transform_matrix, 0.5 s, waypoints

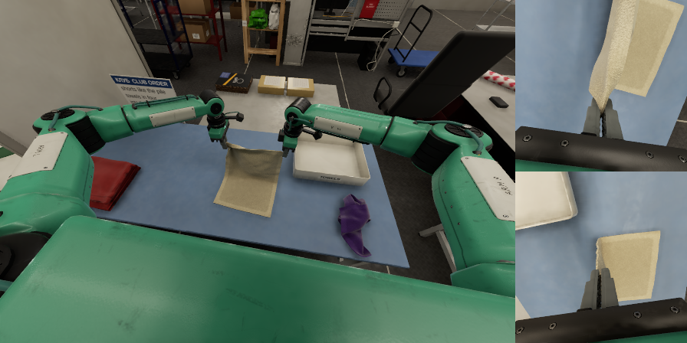R 624 -17 251, -1 8 -100, -100 -1 1, 3. L 626 249 249, 0 -8 -100, -100 -1 0, 4. Base. Head 10 55. Camera 127 14 810, 56 10 -82, 17 -98 0
right matrix: 0.006 -1.000 -0.013 0.624 -0.997 -0.007 0.076 -0.017 -0.076 0.012 -0.997 0.251; gripper: 0.003
left matrix: 0.014 -1.000 0.001 0.626 -0.997 -0.014 -0.078 0.249 0.078 0.000 -0.997 0.249; gripper: 0.004
base: 0.000 0.000 0.000
head: 0.176 0.959

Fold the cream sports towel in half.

right matrix: -0.020 -1.000 -0.007 0.642 -0.997 0.019 0.077 -0.015 -0.077 0.009 -0.997 0.240; gripper: 0.000
left matrix: -0.001 -1.000 0.006 0.655 -0.997 0.000 -0.078 0.251 0.078 -0.006 -0.997 0.229; gripper: 0.000
